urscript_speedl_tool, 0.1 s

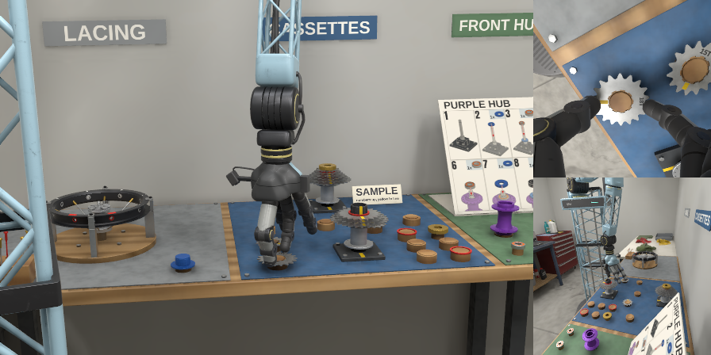R 15 451 1262, 0 100 0, 38 0 92, 53, tips 0 -39 175, 30 117 163, 0 37 177, -30 119 162. Base. Camera 489, 0 24 97, 100 2 0

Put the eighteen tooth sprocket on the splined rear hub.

speedl(in_tool([0.000, 0.000, 0.000, 0.00, 0.00, 0.00]), a=5)
rq_move(197)
set_thumb([0.000, 0.000, 0.000])
set_index([0.000, -0.019, 0.015])
set_middle([0.000, -0.005, -0.009])
set_ring([0.000, -0.036, 0.033])
set_base([0.000, 0.000, 0.00])
